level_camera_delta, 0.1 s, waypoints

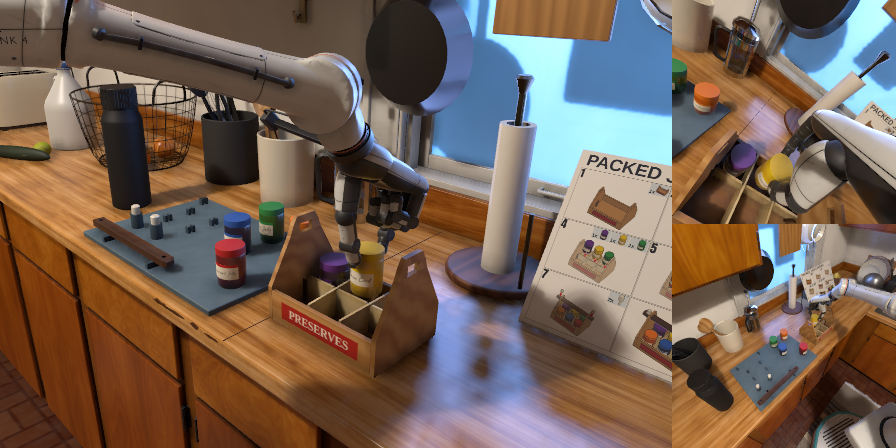R 59 369 793, -1 100 0, 68 1 74, 28, tips 21 33 176, 21 100 178, 9 64 89, -14 61 79, -31 60 72. Base. Camera 495, 1 38 92, 100 -2 0

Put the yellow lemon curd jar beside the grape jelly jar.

R500539500500500500485t502523494i503475493m500500500r500500500l501499501 B500501500
